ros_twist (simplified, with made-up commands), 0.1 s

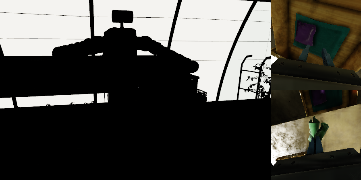R 760 -101 1098, 0 0 -100, 0 100 0, 2. L 533 87 817, 5 -29 -96, -4 96 -29, 41. Base. Camera 2051 -315 1282, -95 22 -23, 22 97 1

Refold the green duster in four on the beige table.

right_twist: {linear: {x: 0.000, y: 0.000, z: 0.000}, angular: {x: 0.00, y: 0.00, z: 0.00}}
right_gripper: {position: 0.000}
left_twist: {linear: {x: 0.024, y: -0.046, z: 0.088}, angular: {x: 0.25, y: -0.62, z: 0.00}}
left_gripper: {position: 0.038}
cmd_vel: {linear: {x: 0.000, y: 0.000}, angular: {z: 0.00}}
